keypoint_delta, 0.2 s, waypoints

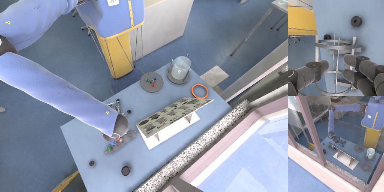R -188 805 255, -18 79 59, 25 62 -75, 25, tips 0 -25 177, 15 23 178, -15 23 178. Base. Camera 922, 0 90 43, 100 0 0

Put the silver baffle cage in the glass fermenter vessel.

R500513505496496504499502498t500500500i500500500m500500500 B500500500
